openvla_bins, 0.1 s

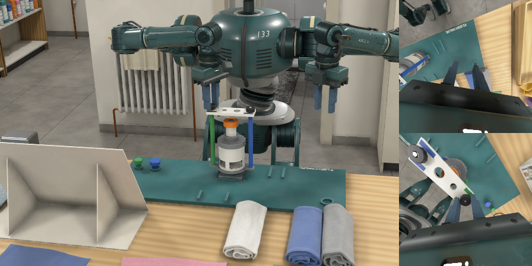R 35 -86 1791, 4 92 40, -68 32 -66, 25. L 351 -74 1702, 4 91 40, 72 26 -65, 34. Base. Camera 886, -4 -92 -40

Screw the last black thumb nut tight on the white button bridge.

128 128 128 128 128 128 0 128 128 128 128 128 128 78 128 128 128
